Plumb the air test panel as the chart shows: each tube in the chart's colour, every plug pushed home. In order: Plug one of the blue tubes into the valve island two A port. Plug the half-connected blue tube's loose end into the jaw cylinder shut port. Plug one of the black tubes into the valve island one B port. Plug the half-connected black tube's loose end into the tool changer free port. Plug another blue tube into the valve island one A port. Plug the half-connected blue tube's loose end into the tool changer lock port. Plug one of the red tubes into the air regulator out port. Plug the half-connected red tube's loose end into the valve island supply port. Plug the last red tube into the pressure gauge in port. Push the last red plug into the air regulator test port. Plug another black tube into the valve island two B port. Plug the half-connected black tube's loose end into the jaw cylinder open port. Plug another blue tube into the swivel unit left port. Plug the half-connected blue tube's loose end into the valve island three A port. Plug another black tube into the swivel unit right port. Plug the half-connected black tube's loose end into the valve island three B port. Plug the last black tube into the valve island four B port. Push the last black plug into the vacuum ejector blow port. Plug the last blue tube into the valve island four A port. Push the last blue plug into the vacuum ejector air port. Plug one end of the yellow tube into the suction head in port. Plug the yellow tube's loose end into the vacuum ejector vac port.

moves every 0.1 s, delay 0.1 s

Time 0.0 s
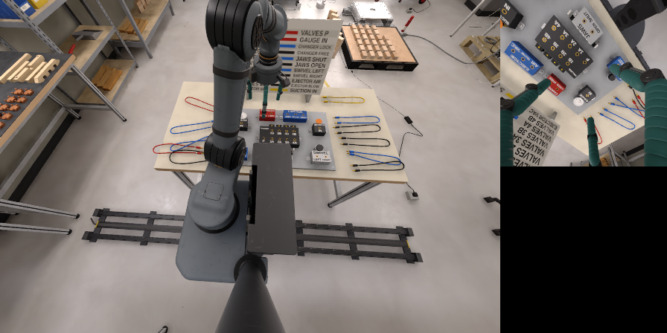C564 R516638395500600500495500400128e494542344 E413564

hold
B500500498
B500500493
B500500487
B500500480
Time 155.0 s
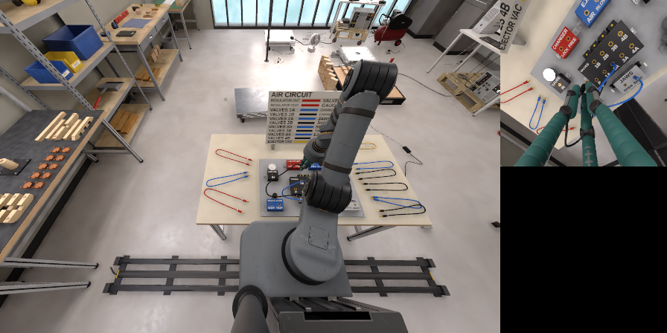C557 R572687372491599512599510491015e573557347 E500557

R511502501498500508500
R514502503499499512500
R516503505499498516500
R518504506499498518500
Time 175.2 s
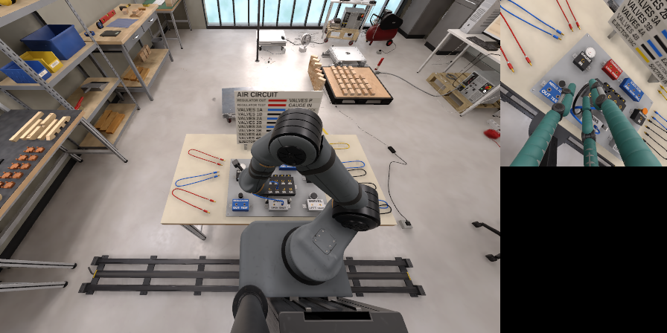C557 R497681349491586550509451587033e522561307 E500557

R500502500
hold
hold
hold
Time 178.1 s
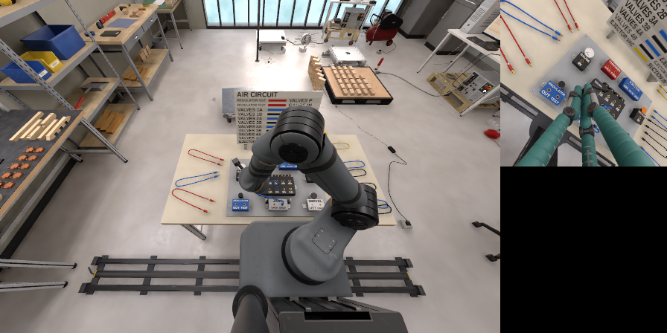C557 R498679350492586550510451587007e523559307 E500557

R502499516500512500500
R503499521500515500500e493503513
R505500524501517500500e491505515
R506499524501518500500
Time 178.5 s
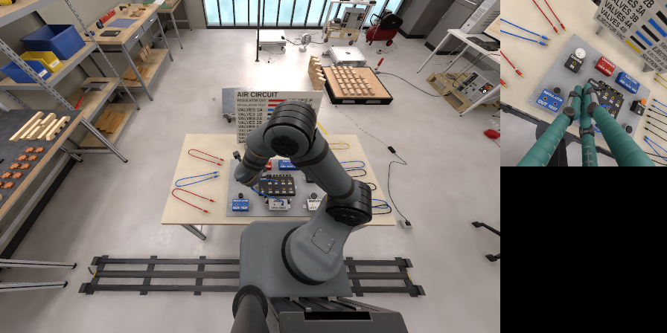C557 R499678358501586550526451583007e521560312 E500557

R505499524501518500500
R504500525500518500500
R504501525500518500500
R504501525501518500500
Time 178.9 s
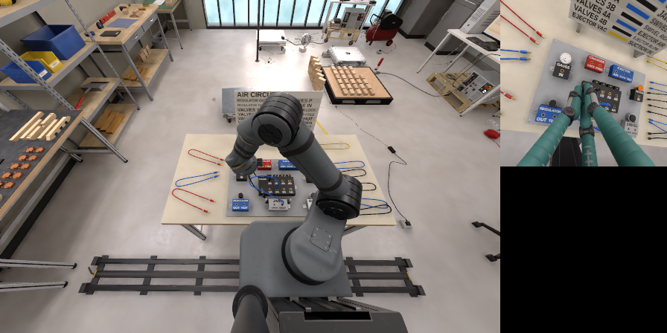C557 R501678370516587547551452571007e514562323 E500557

R505502525501518500500
R505502524501518500500
R505503525501518500500
R504503525501517500500
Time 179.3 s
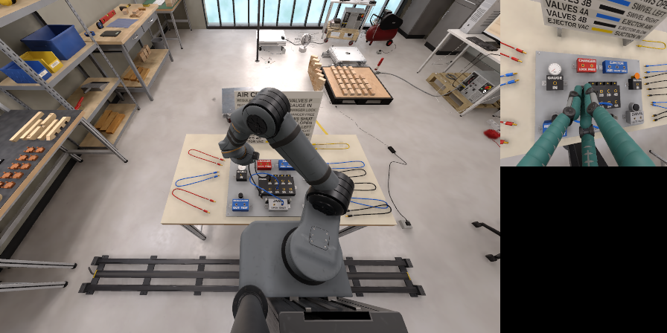C557 R503679379527586542566451557007e510565330 E500557

R504504524500517500500
R504504522500518500500
R503505520501518500500
R502507518501518500500
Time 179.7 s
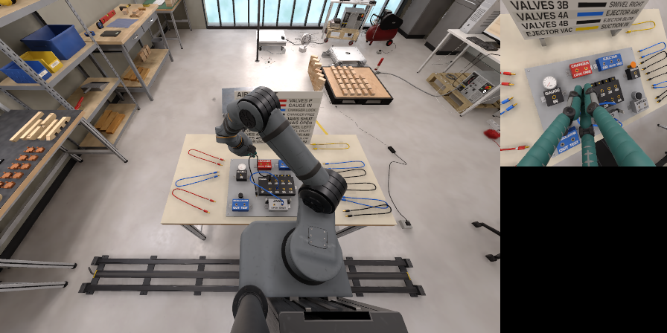C557 R504681389538587533579452537007e506570340 E500557

R502508516501518500500
R501507516501517500500
R501507516501517500500
R501507514501515500500
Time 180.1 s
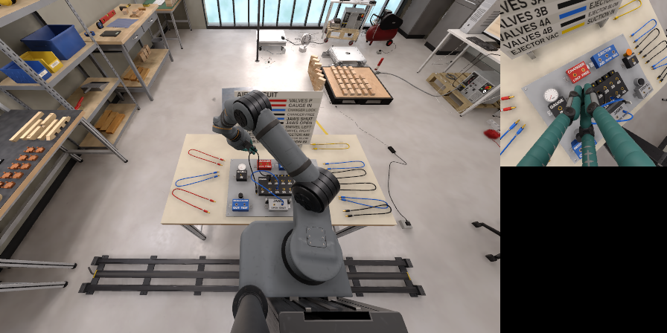C557 R505684396545586522586451514007e502578349 E500557

R501506511501512500500
R500504508500509500500
R500502505500506500500
R500501503
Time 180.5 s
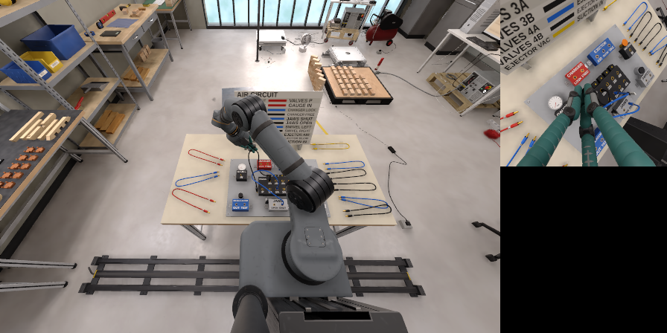C557 R505686401549586513587451499007e500586355 E500557

hold
hold
hold
R500502502500499500500
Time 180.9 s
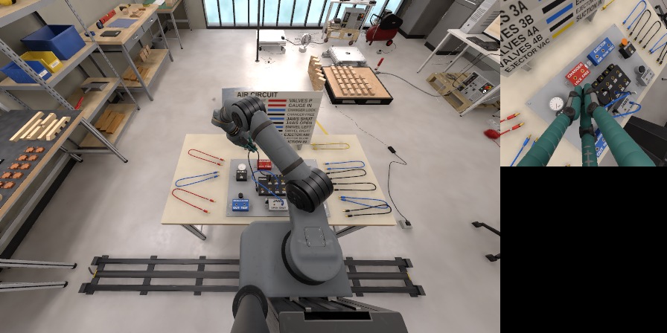C557 R505687401549586513587451498007e499587356 E500557

R500505505500498500500
R500510509500496500500
R500513513500495500500
R500517516501494500500
